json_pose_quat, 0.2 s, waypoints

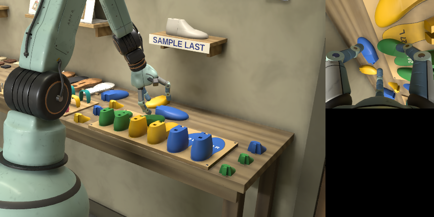R 455 5 89, 40 -19 -90, -50 78 -38, 84, tips 0 -50 146, 43 25 147, -44 26 147. Base. Camera -596 -747 552, 77 53 -35, 57 -82 3
{"arm": {"position": [0.455, 0.005, 0.089], "rotation": [0.165, -0.298, 0.928, -0.154], "gripper": 0.084, "thumb": [0.000, -0.050, 0.146], "index": [0.043, 0.025, 0.147], "middle": [-0.044, 0.026, 0.147]}, "base": [0.000, 0.000, 0.000]}

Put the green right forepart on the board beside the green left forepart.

{"arm": {"position": [0.455, 0.007, 0.084], "rotation": [0.140, -0.188, 0.967, -0.102], "thumb": [0.000, -0.049, 0.146], "index": [0.044, 0.026, 0.147], "middle": [-0.043, 0.025, 0.147]}}
